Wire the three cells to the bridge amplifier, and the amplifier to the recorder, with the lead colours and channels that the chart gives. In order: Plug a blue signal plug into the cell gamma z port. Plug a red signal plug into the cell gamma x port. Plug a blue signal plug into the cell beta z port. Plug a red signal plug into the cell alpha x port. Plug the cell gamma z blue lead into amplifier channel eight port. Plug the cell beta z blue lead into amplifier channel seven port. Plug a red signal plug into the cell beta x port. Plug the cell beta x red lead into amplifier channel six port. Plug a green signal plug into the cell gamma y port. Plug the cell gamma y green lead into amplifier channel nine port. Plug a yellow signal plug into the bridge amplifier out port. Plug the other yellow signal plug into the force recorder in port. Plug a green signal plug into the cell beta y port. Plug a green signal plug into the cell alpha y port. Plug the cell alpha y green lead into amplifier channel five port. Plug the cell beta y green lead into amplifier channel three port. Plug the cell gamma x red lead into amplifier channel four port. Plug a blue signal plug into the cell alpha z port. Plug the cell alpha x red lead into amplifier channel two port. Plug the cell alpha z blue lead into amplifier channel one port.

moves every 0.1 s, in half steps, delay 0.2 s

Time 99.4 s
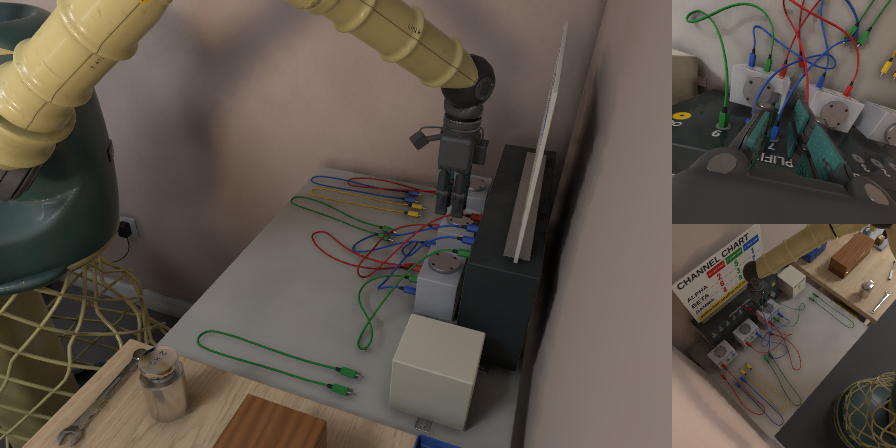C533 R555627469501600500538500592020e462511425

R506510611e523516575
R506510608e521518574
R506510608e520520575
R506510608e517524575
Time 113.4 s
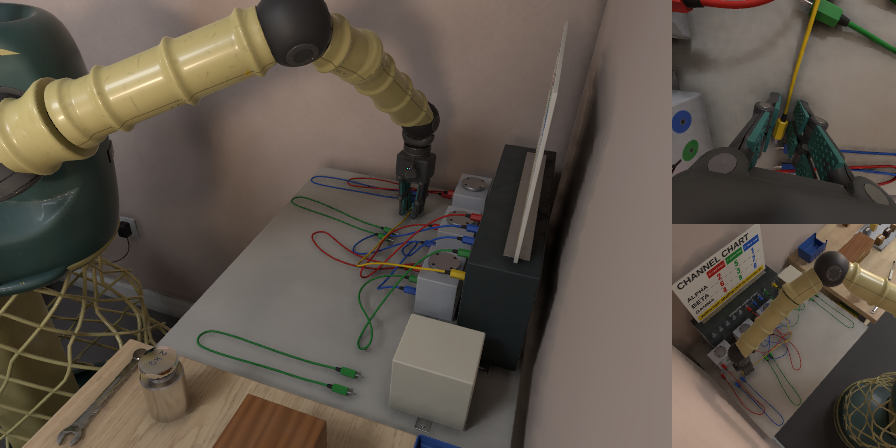C533 R549671532501600500416501555020e484546457

R500500500500500500500
hold
hold
hold
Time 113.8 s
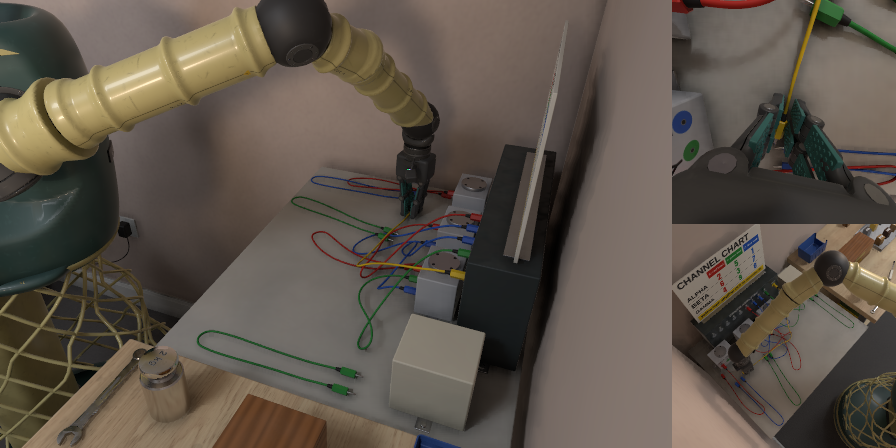C533 R549671532501600500416501555013e484546456

R500480500
R499458498
R495430491e486462475
R492416481
R487422464500506500500
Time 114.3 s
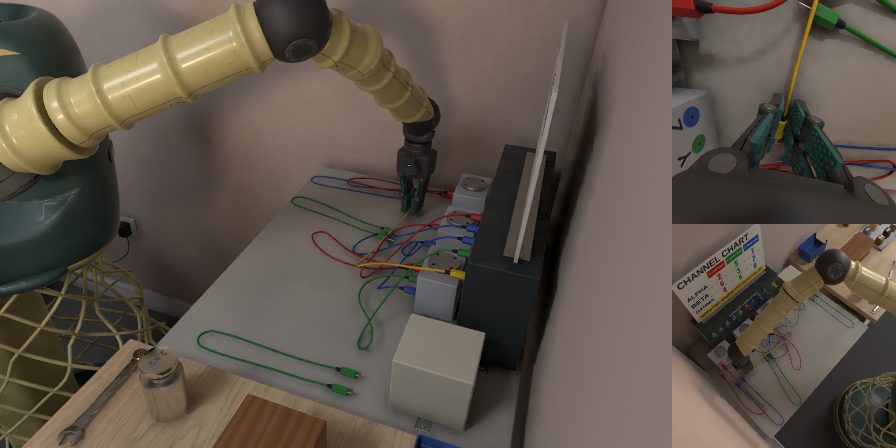C533 R549667532501600500416501555013e483543456

R482440445498514501500
R477460433498524501500
R474474427498530501500e474456446
R470482415500534500500e472458437
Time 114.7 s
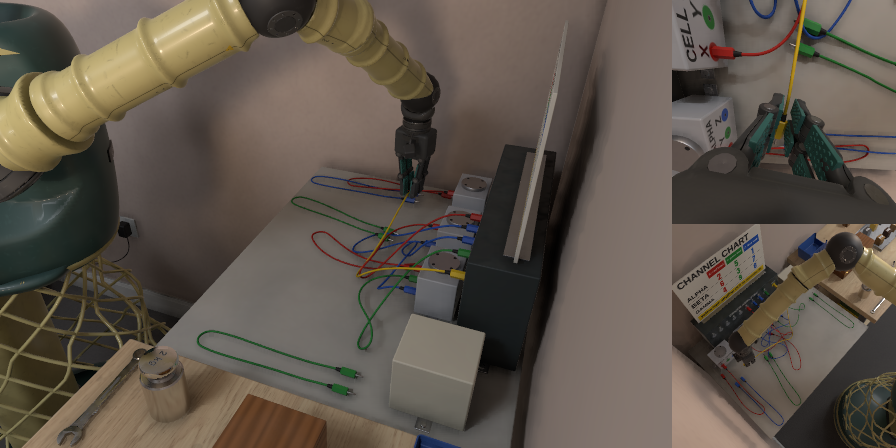C533 R546651525501600500419501559013e478532447

R466484402500534500500
R462484398500532503500
R461484399500532503500
R464484399498532501500e458460433
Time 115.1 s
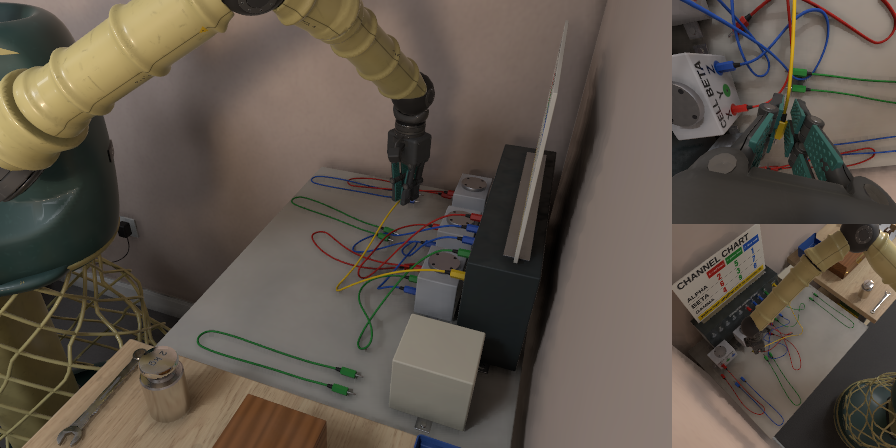C533 R539647507502600500435501576013e471521434

R462484398498532501500e456462433
R462484398498534501500e453464435
R464484397498534501500
R465482398498532501500
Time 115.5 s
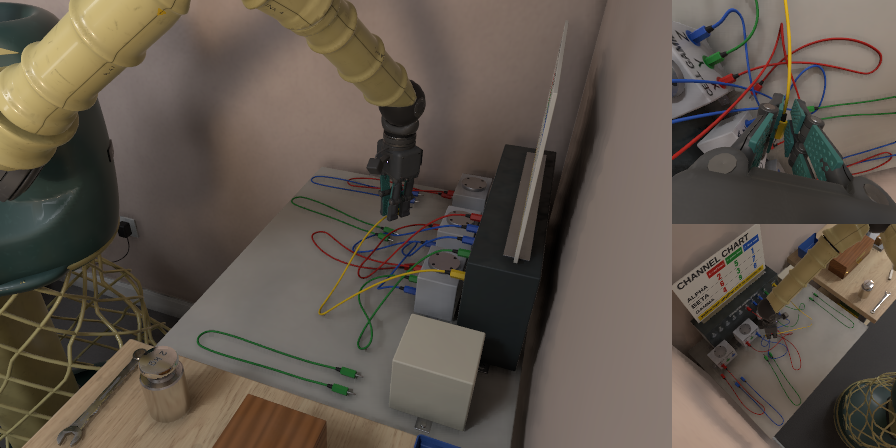C533 R531644485501600500455500589013e462513419

R464482399498532501500
R464484399498532501500e446472443
R464484399498532501500e443476443
R464484397498534501500e440476446
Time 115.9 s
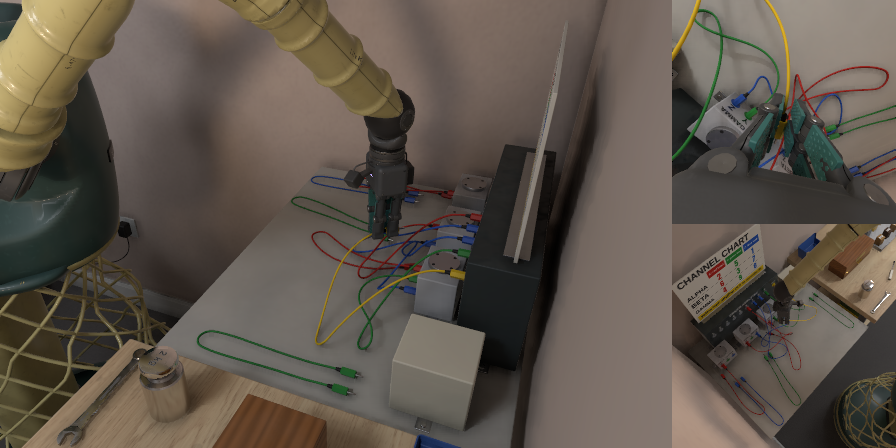C533 R523640463501600501478500598013e450505406

R465482398497534500500e441476450
R467482400497532500500
R464484399498532501500
R465486401498534501500
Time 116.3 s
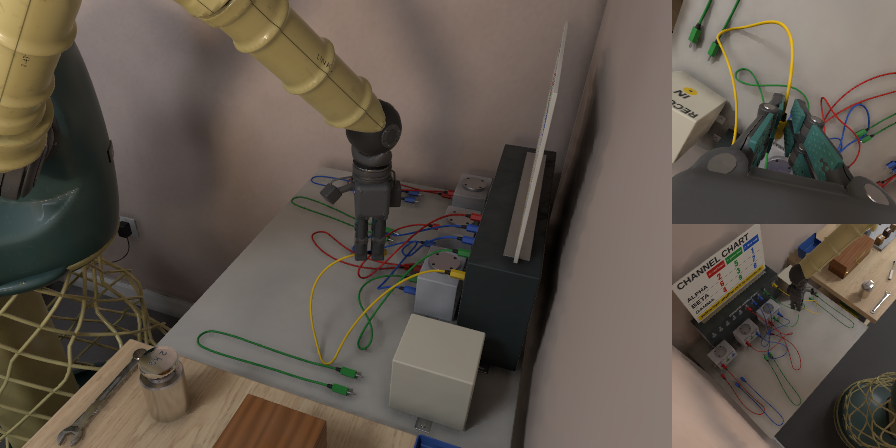C533 R515637441501600501503499600013e437500393

R470488407498532501500e448486470
R478500419497530503500e465494475
R488518431497526503500e487504485
R506550442497514500500e519520489
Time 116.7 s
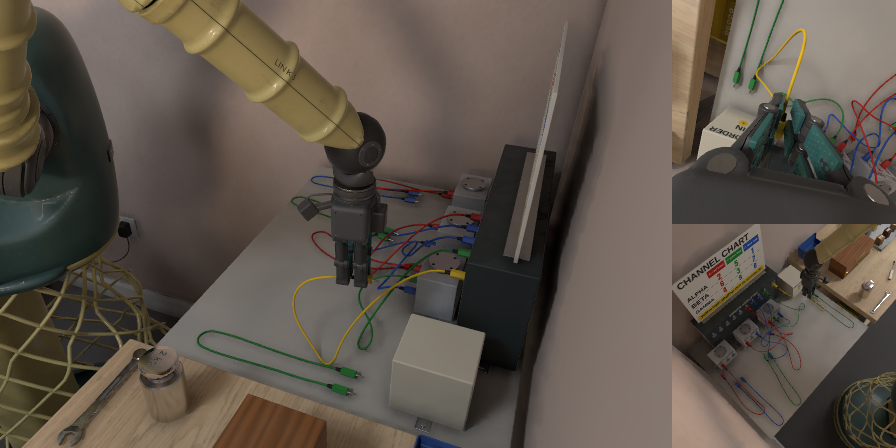C533 R506634418501600501530499595013e423497382

R522578452e548540488
R532592467e564548495
R533590480e565550502
R525566492e551540504
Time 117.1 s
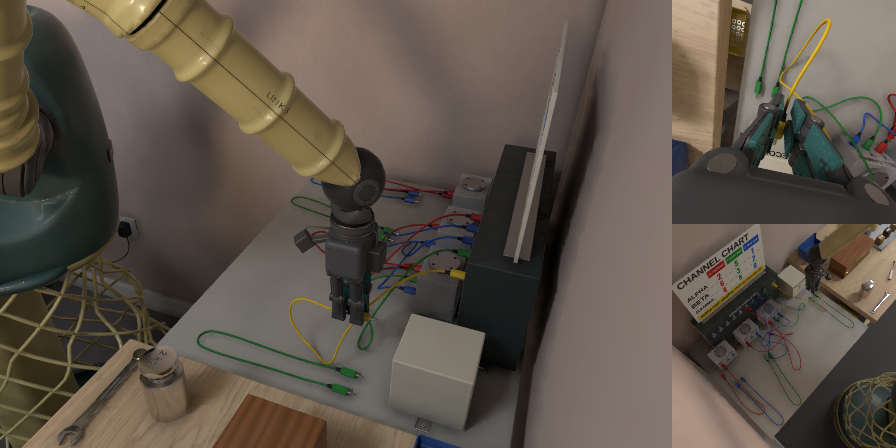C533 R507644407500600500538500592013e427501380

R516542497
R507518499
R501506502
hold
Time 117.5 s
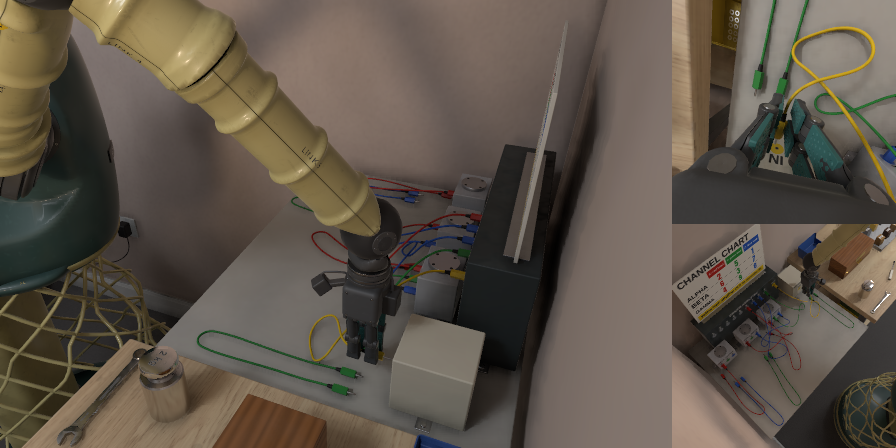C533 R513659404500600499538500592013e438510380

hold
R500498500
hold
R501500502
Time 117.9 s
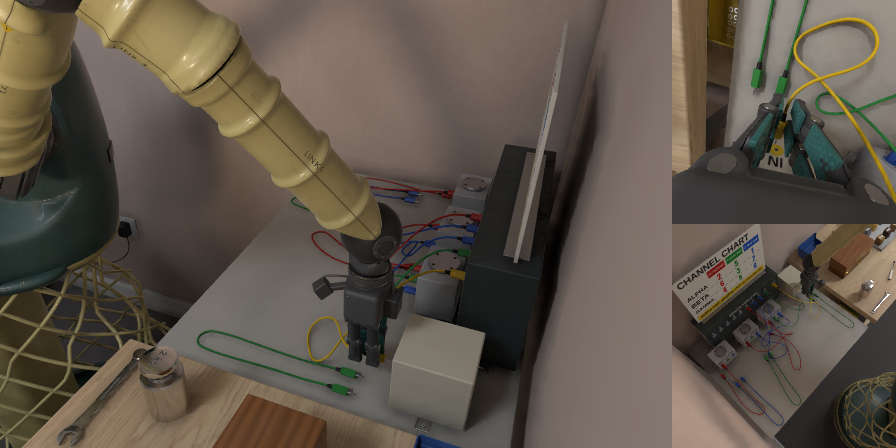C533 R513660404501600499538500592013e439511380

R505500503
R508498503
R510498502
R510500502
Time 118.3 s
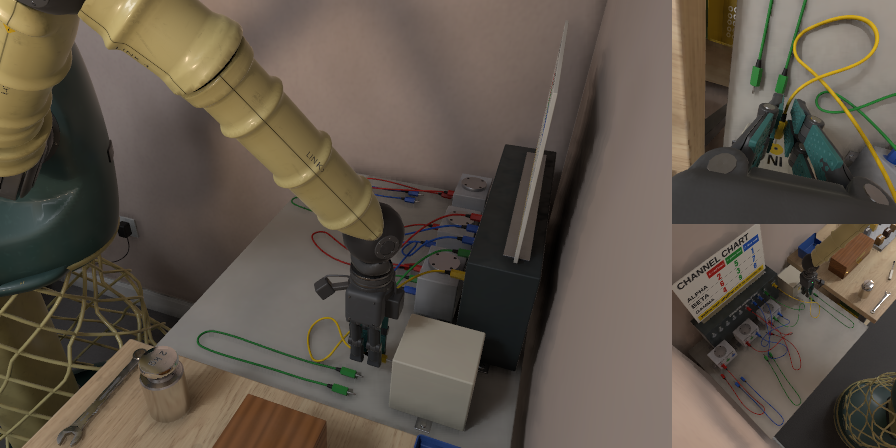C533 R514660404501600499538500592013e439511381

R510500499
R509500498
R509498498502500499500
R510498497
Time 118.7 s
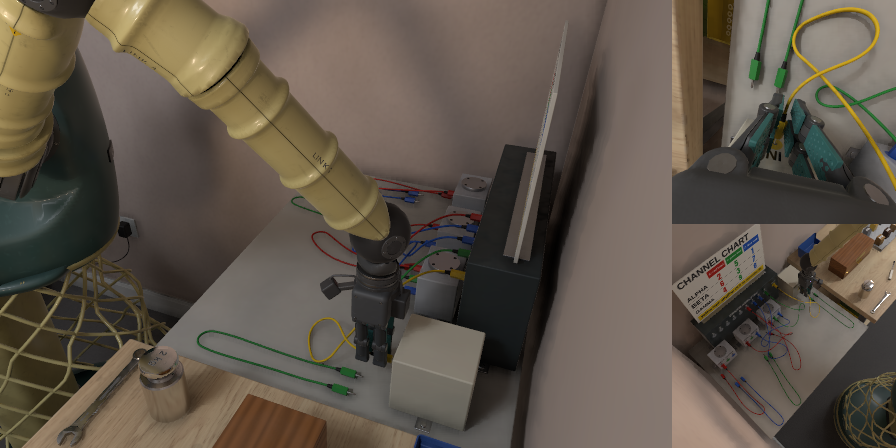C533 R516660404501600499538500592013e440512381

R512500495
R513500497
R512498495
R515498495
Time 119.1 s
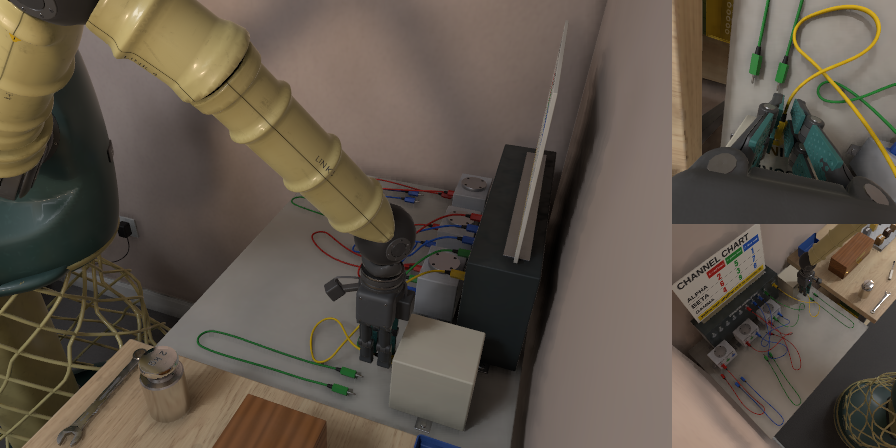C533 R518660403501600500538500593013e441513380

R518500493
R516500494
hold
R509498498
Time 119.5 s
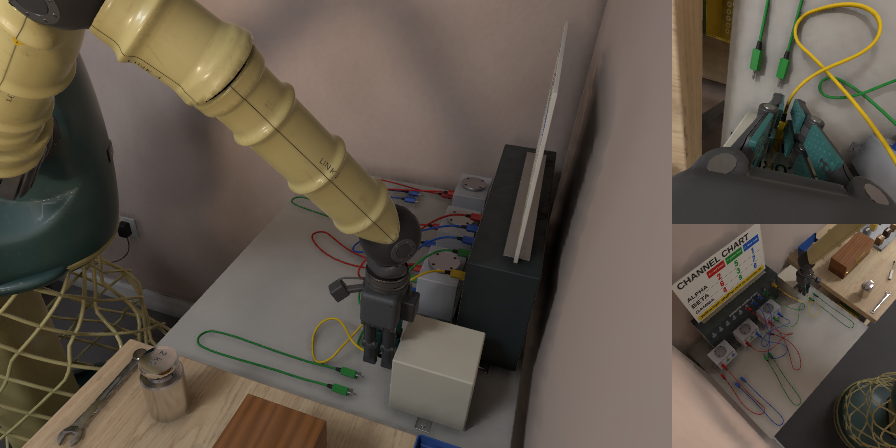C533 R519660403500600500538500593013e441514379

R504498499
R500498500
R498498501
hold
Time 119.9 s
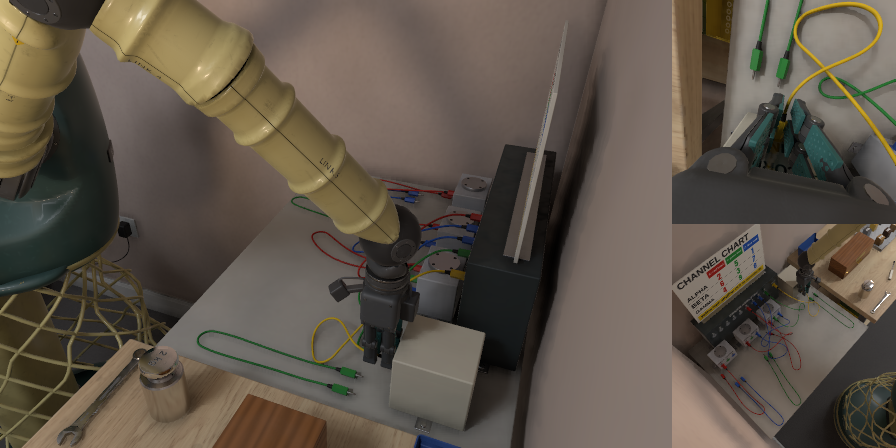C533 R519660403500600500538500592013e441514379

R498498501
hold
R498498501500500500510
R498498501500500500507
hold
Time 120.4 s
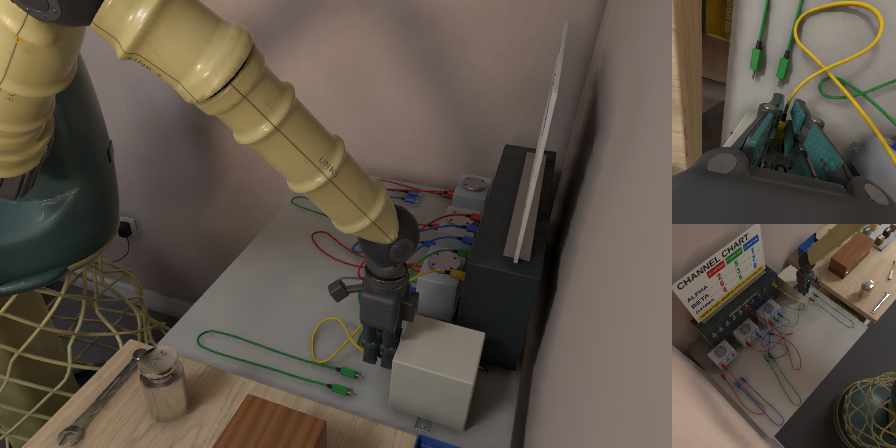C533 R519660403501600500538500592013e441513380

hold
hold
R500486500
R500468500e482486494
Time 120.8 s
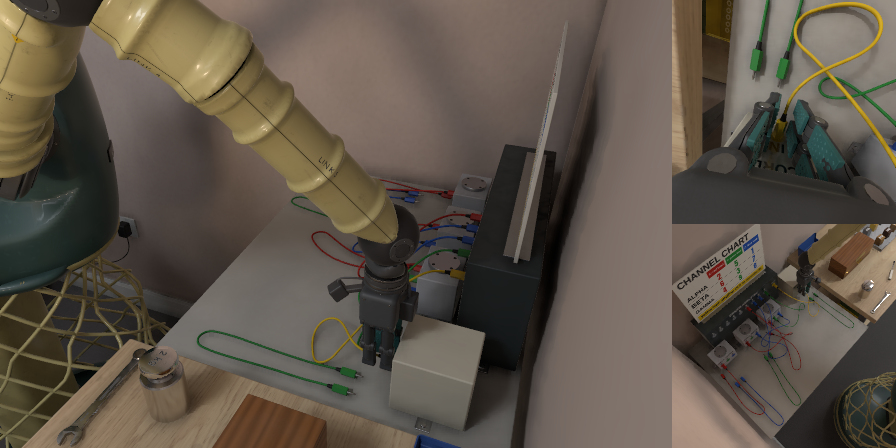C533 R519660403501600500538499592020e441513380

R488452489e463478484
R472444474e445472476
R458450454500498500500e434474467
R449464444e432480461
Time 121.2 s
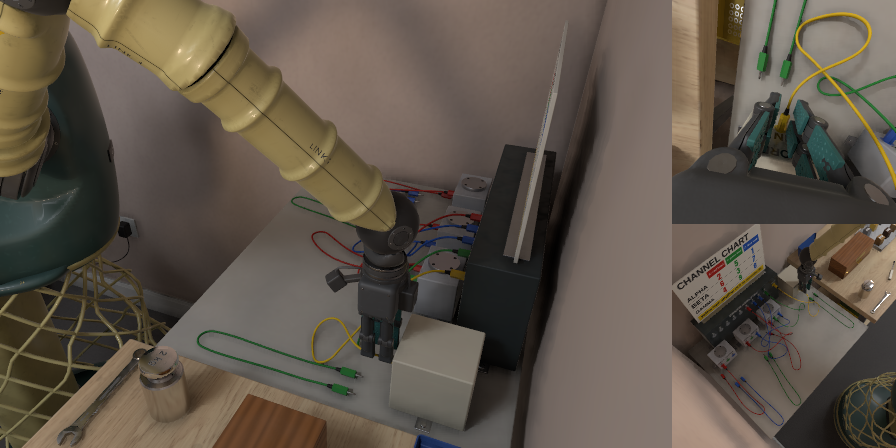C533 R517653401501600500538499592020e437511378

R454480450498498501500e444488466
R469486464498498501500
R484492482498498501500
hold
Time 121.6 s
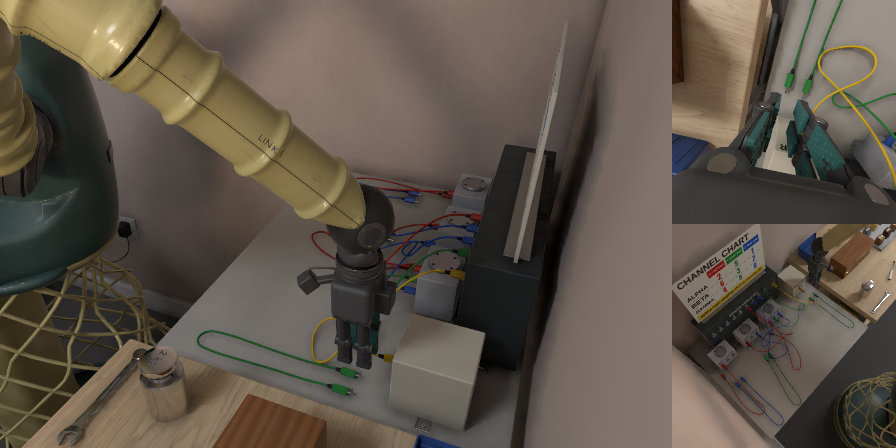C533 R508646391502600500537499593020e423506371

R498500501
hold
hold
R494506505
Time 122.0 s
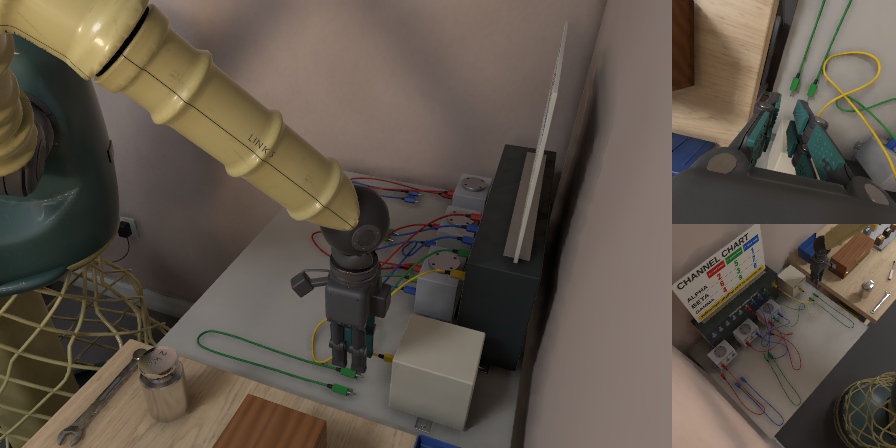C533 R506646389501600500536500593020e420506369

R485520513
R473538523500502500500
R464552531500504500500
R465564530e538508523
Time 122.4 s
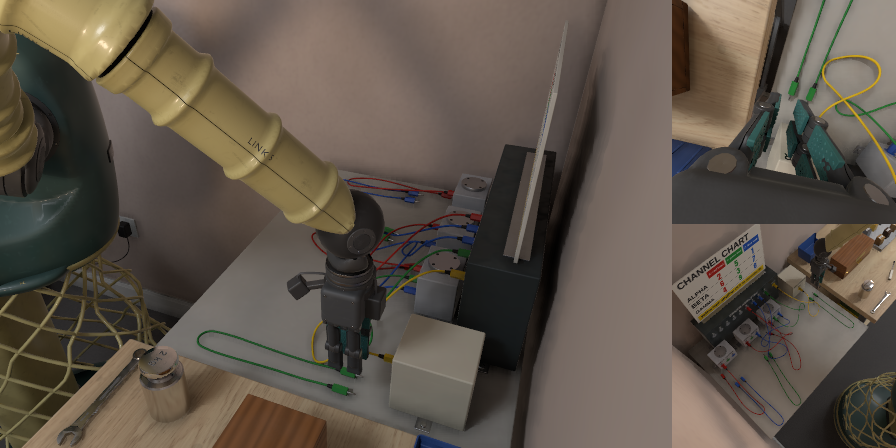C533 R503650392501600500537500593020e423505371

R473574523500502500500e548520519
R483570514e547526515
R494556505e539524509
R498536501e527518503
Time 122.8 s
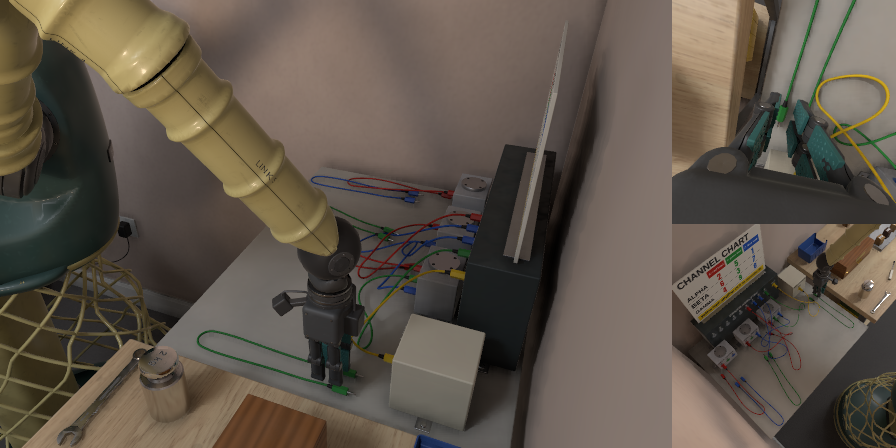C533 R498663396501600500538500592020e430507375

R498522501e518514503
R498512501
hold
hold
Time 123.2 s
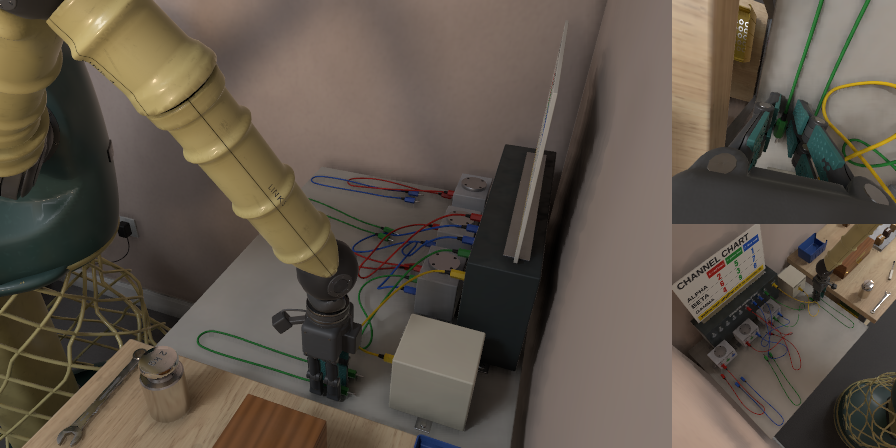C533 R498671397501600500538500592020e437512377

R498498501500500500480
hold
hold
R500500500
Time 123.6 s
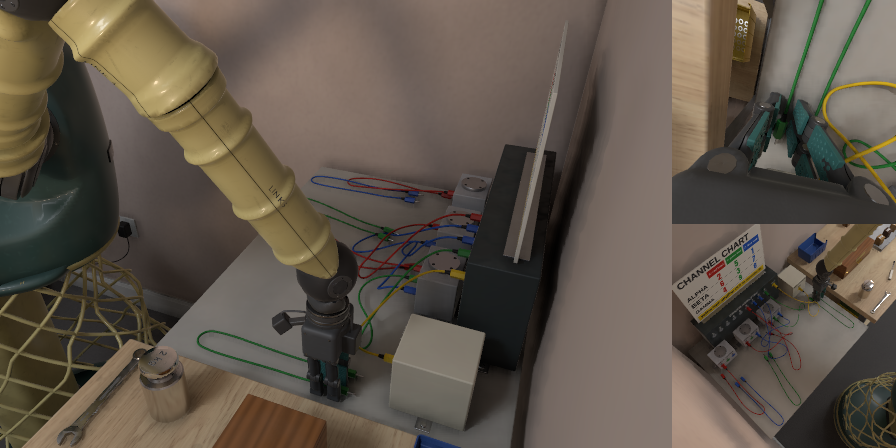C533 R498671397501600500538500592015e437512377

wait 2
R500482500
R500460500
R500432503e452468491
R500414506e441462490
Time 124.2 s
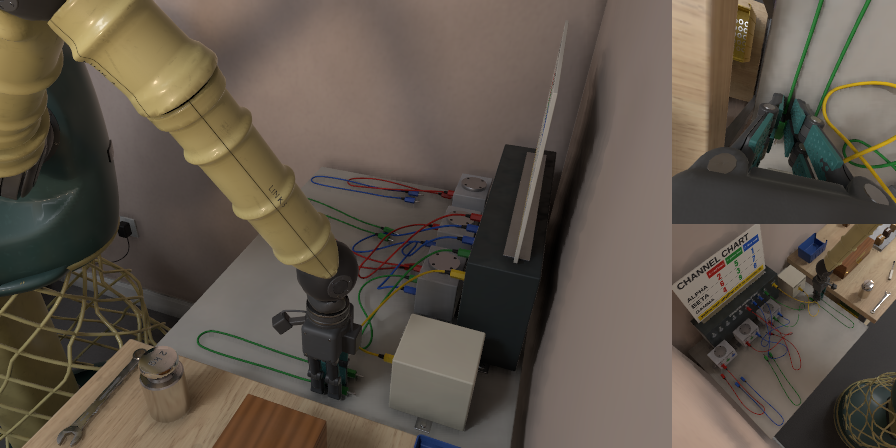C533 R498669396501600500538500592013e434509376

R504406520e443458498
R511410538e458460512
R521432564e490470532
R528458584e519480547
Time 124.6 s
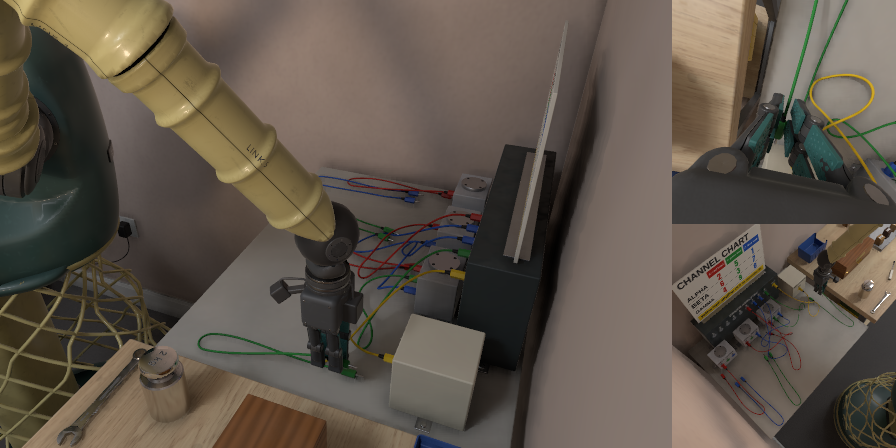C533 R498653398502600500538499592013e424503375

R532482596e540488556
R533492600e547496557
R533496600e548498559
R533496600e546500560
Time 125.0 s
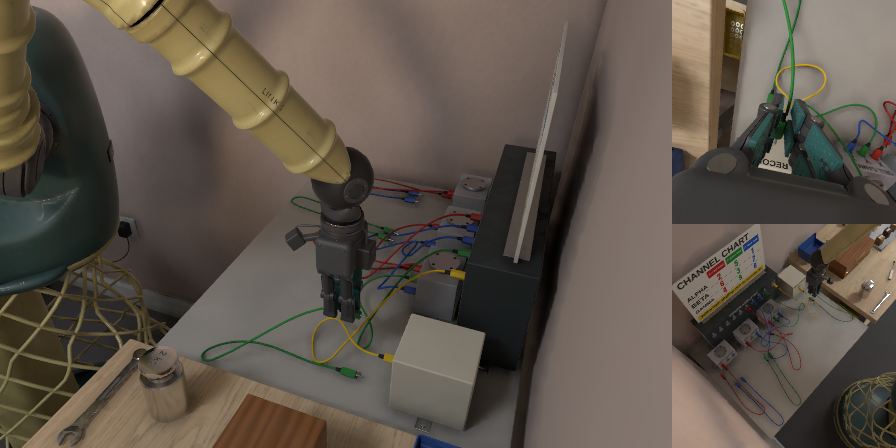C533 R504643414501600499538500592013e427498385

R535496602e545502562
R533498600e543504563
R533496600e542506564
R532496602e542508564
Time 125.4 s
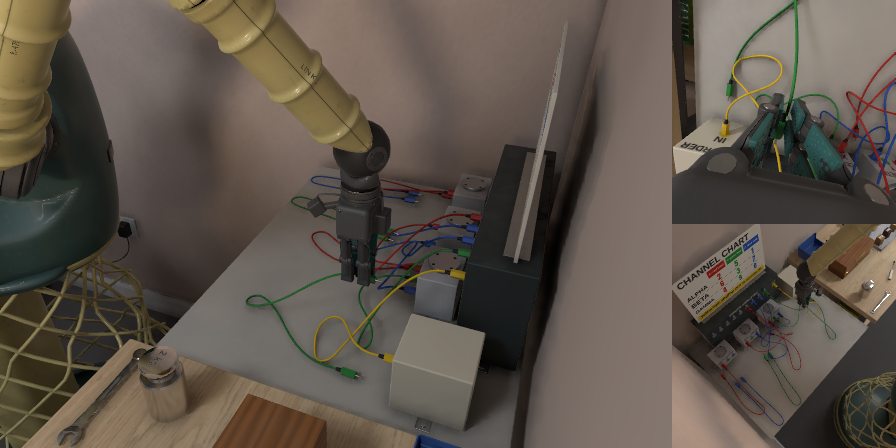C533 R511642436501600499538501592013e437497399

R533496600e539510564
R533498600e538512565
R533498600e536514567
R533496600e534514568
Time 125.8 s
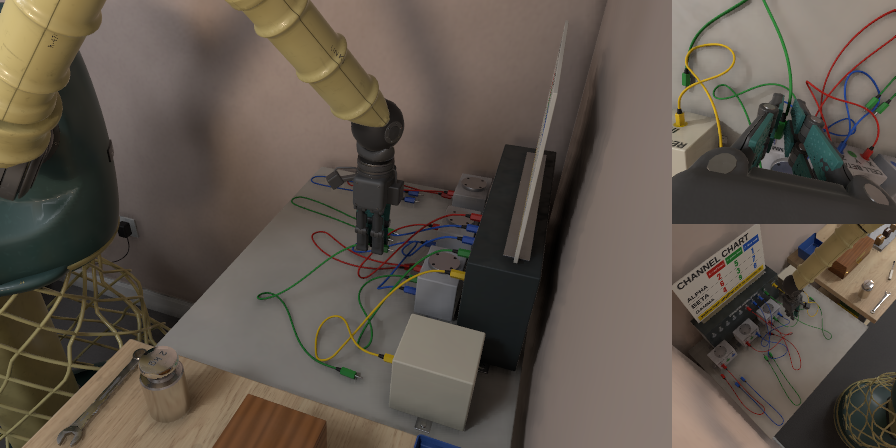C533 R519641457501600499538500592013e446498414

R535496599e532516568
R535498599e530520566
R536504598e534526568
R540516590e538534565
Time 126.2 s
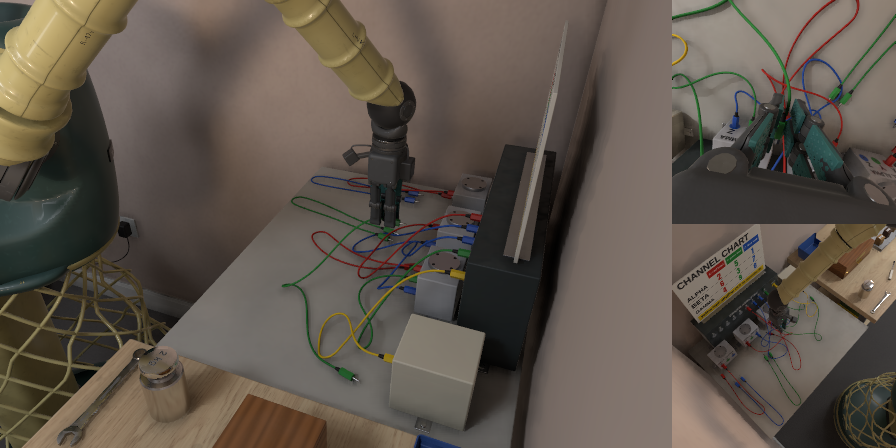C533 R527641479501600499538500592013e454501429

R544544567e545548556
R549570542e553562544
R547582512e551564525
R540580492e544562512
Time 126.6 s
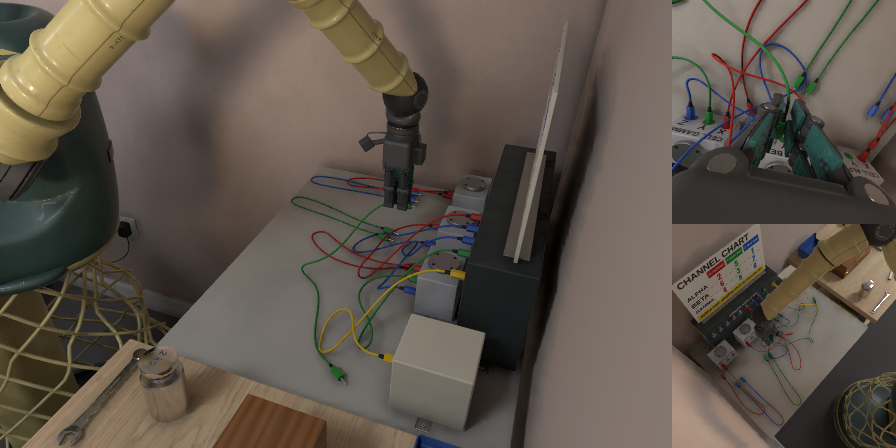C533 R535645497500600499538501592013e463509443

R528562487e532548504
R518540490e521530503
R508520493e510514502
R502506499e503504500
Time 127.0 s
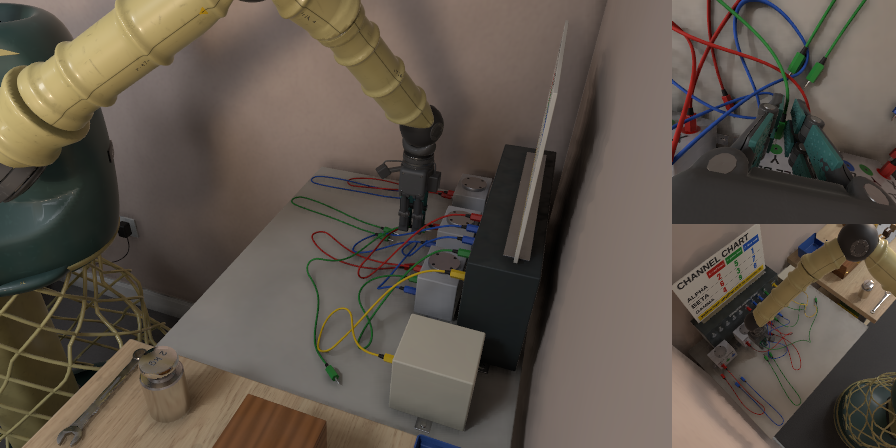C533 R545662498501600500538500592013e473523447

hold
hold
hold
R504498499
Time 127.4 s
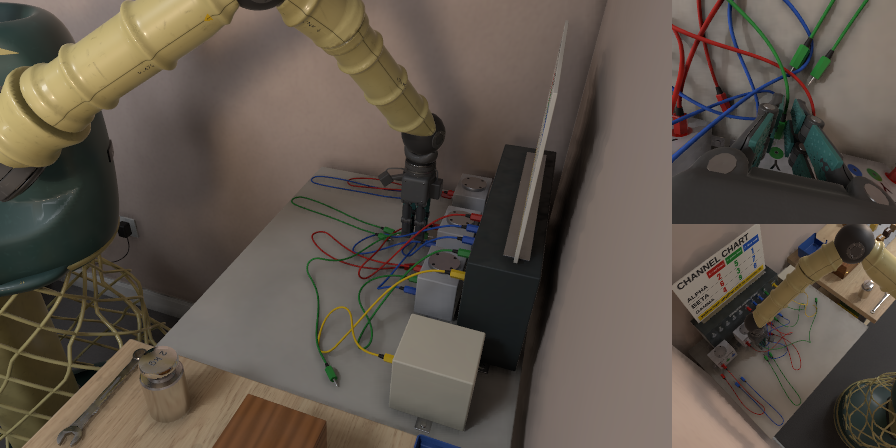C533 R545664497501600500538500592013e473524447

R508498501
R511498504
R511500504
R510500502
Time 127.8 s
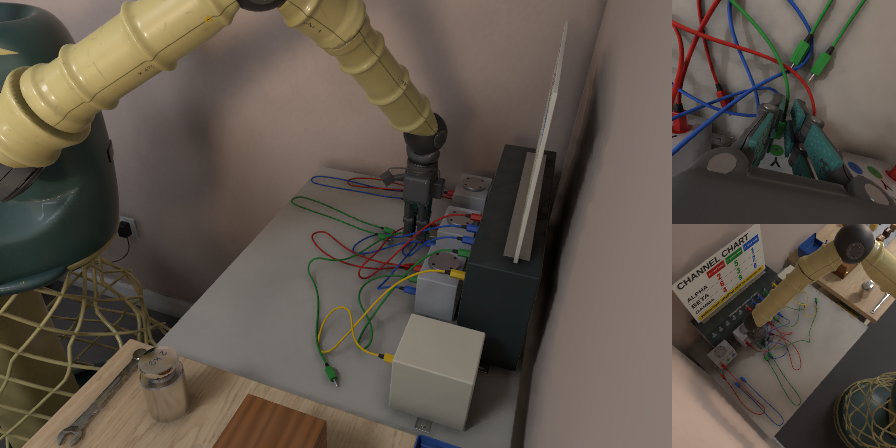C533 R546663497501600500538500592013e474524447

R510498499
R510498497
R510500497
R512500495
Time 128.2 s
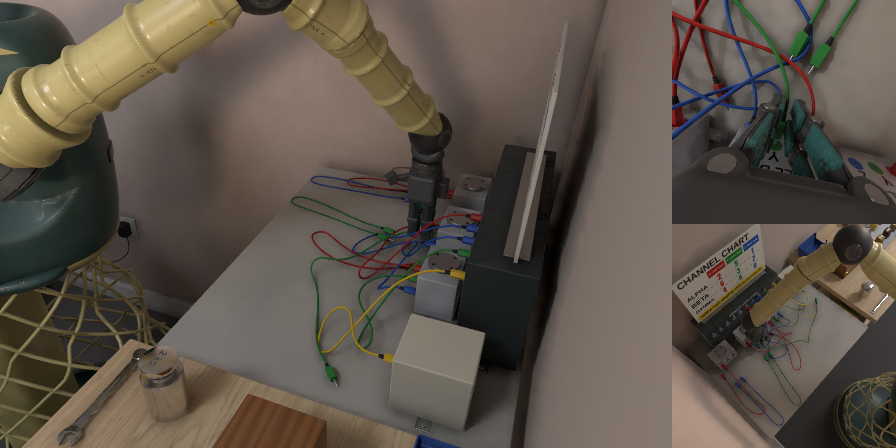C533 R549663497501600500538500592013e474525447

R512500495
R513500494
R513500494
R518500493
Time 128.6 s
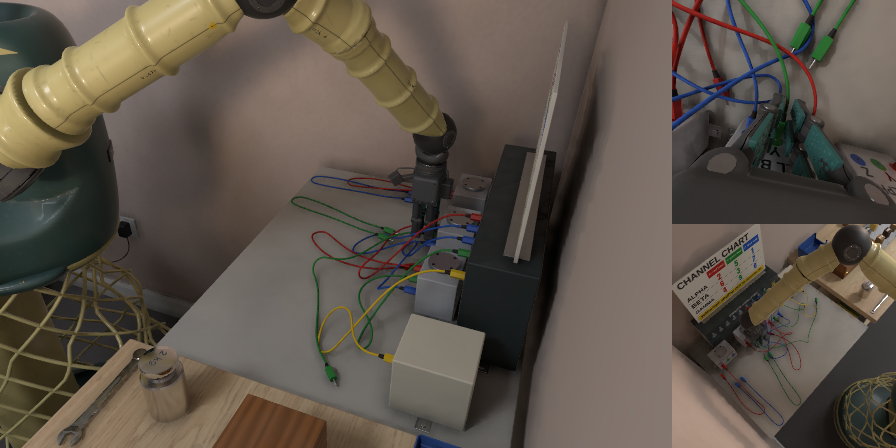C533 R550663497501600500538500592013e475527447

R519500492
hold
hold
R506500498
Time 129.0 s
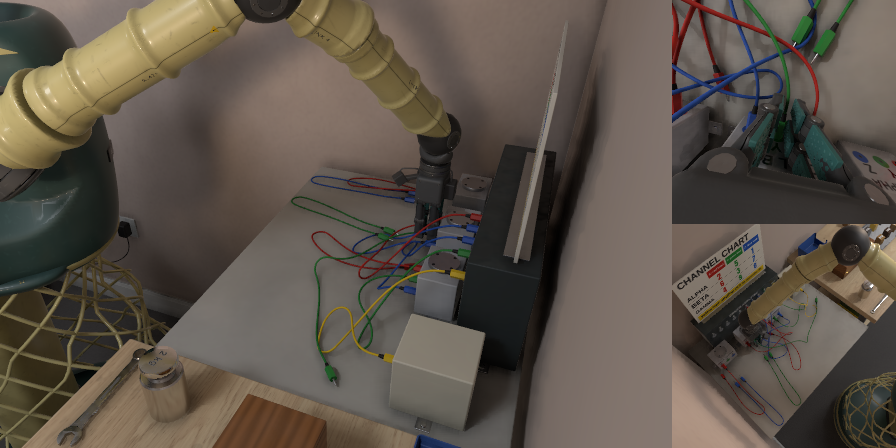C533 R552663496500600500538500592013e476528446

R502500499
R499500498
R499500498
hold
hold
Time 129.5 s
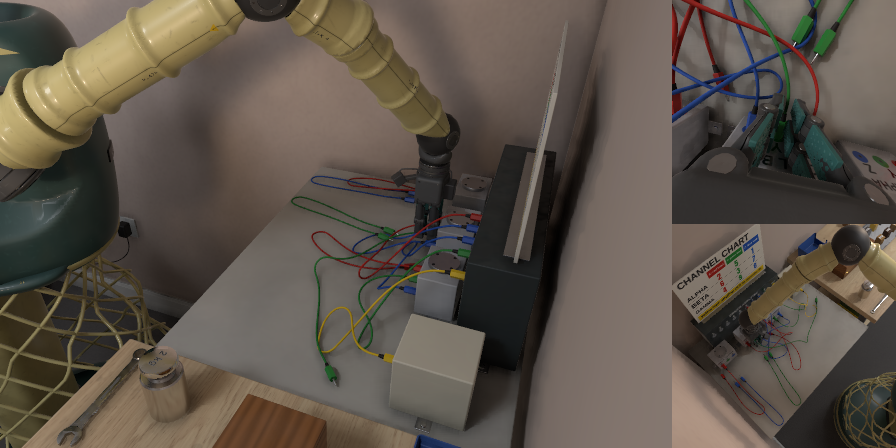C533 R552663496501600500538499592013e476527446

R499500498500502500510
R499500498500502500507
hold
hold
R498492501
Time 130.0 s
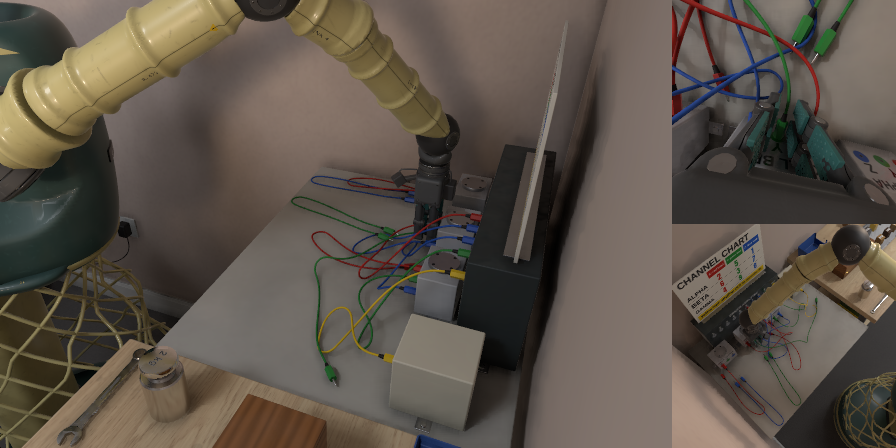C533 R552663496501600501539499592020e475527446

R498474501
R495456504499502498500
R484444511499510498500e476462502
R471442522498520501500
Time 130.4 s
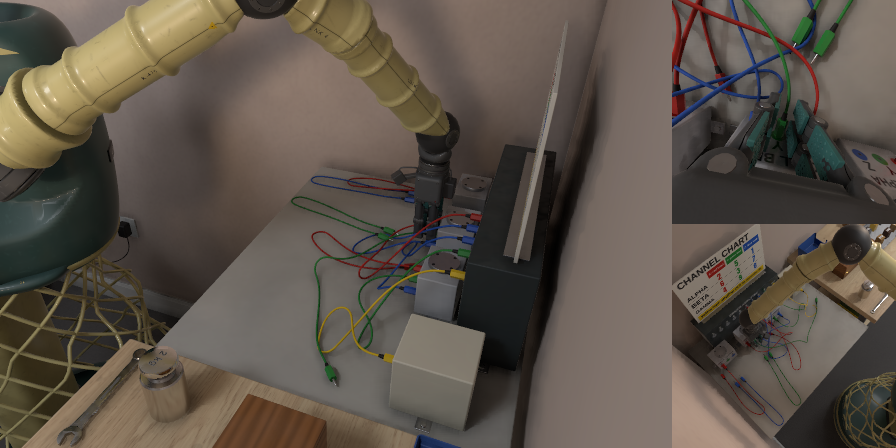C533 R552661496501600500539499592020e475526446

R461446528498528501500
R457458529500528500500
R466472524500522500500
R480482514500514503500
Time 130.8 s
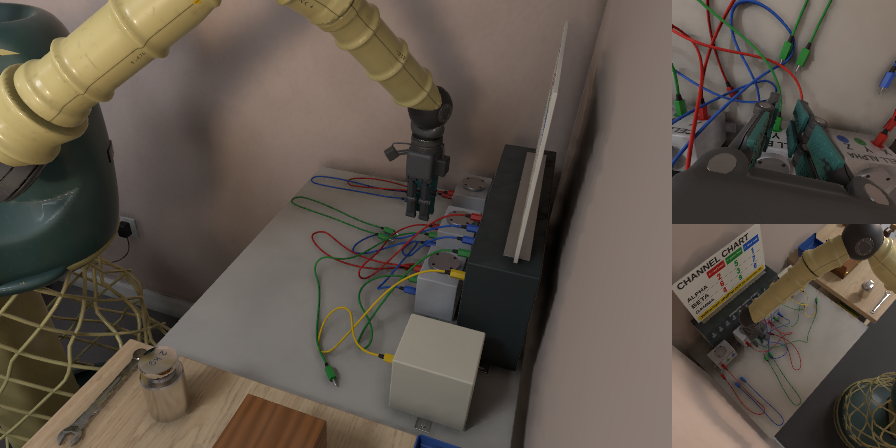C533 R545648501502600499553500585020e466513451

hold
R498500501500502500500
hold
hold
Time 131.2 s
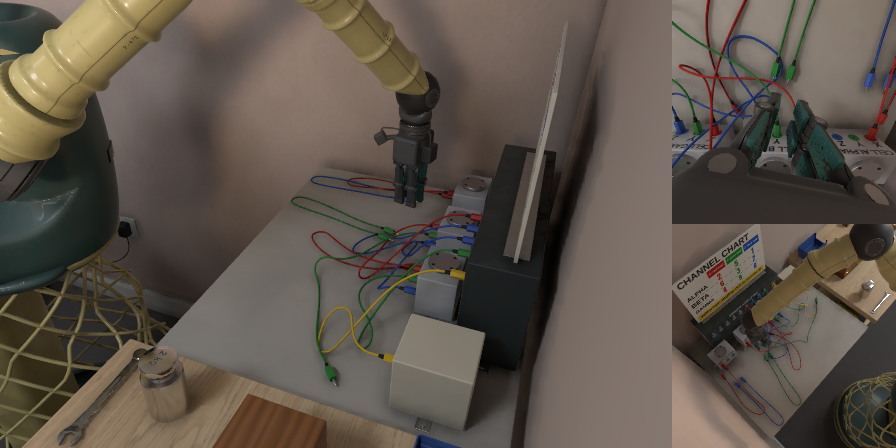C533 R542645504501600500560500580020e464511453

R488506508
R476516518
R456528532
R441538542500502500500e496498535
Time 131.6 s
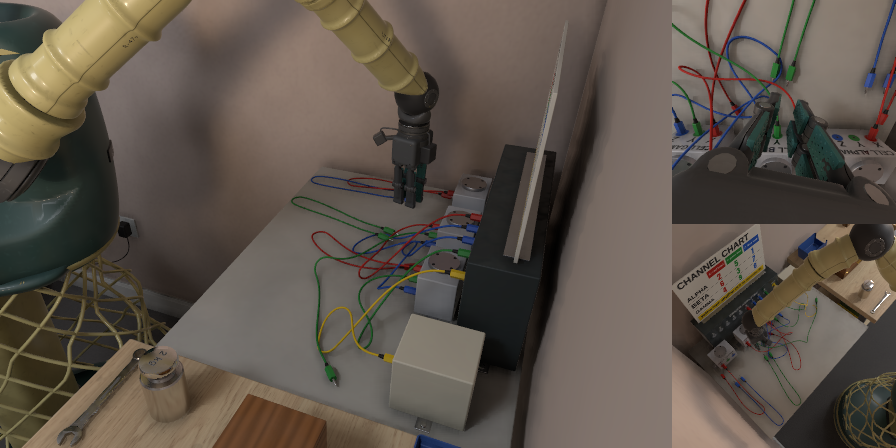C533 R540646505501600500560500580020e464511455

R434544549
R435550547
R449562536
R470568520
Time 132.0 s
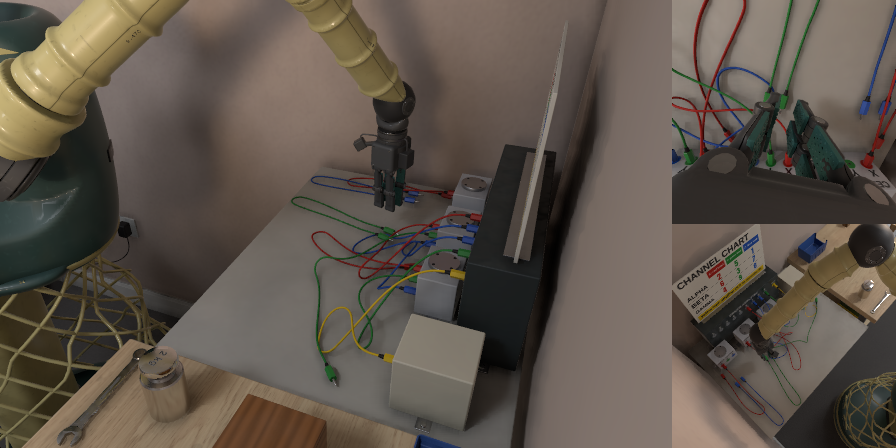C533 R530653513501600500561500579020e463510461

R488558508
R498542501
R507524496
R515512490500498500500e516518481
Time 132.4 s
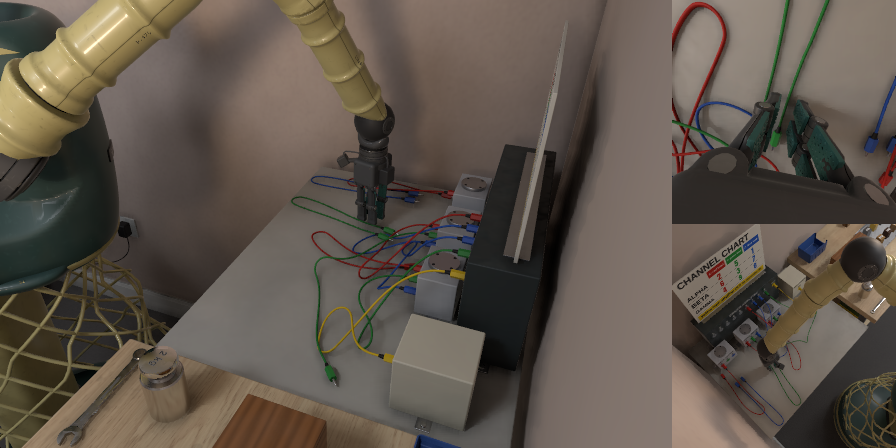C533 R522667518501600499561500579020e465515471

R521506485e515514474
R521502482e512510480
R521500485e508506485
R518500487500498500500e508506488
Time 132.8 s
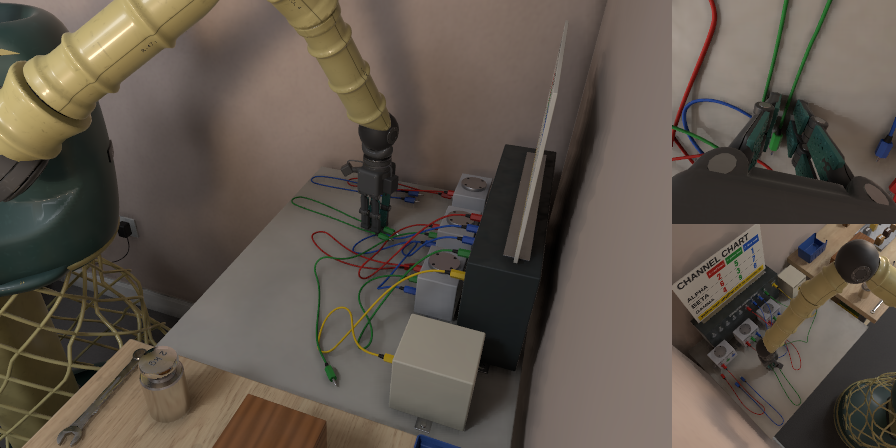C533 R525671516501600499560500580020e468519468

R512500492e503504492
R505500496e500502497
Re498500501
hold
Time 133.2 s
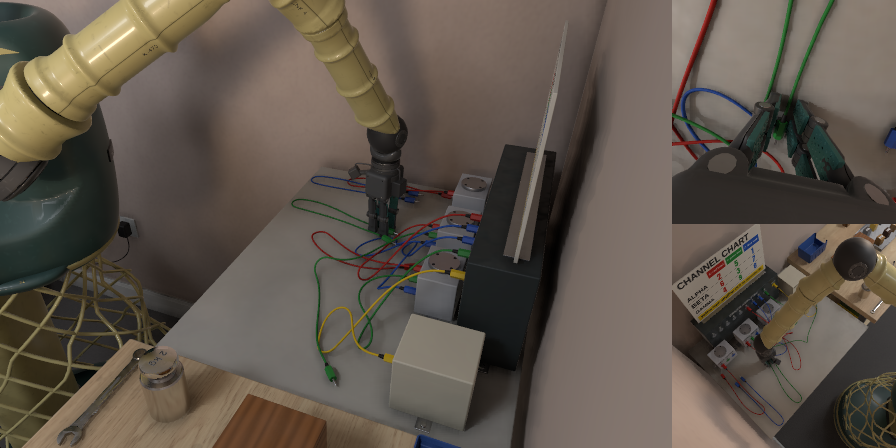C533 R529671513501600500560500580020e469520466

hold
R500500500500502500500
R501500502500504500500
hold
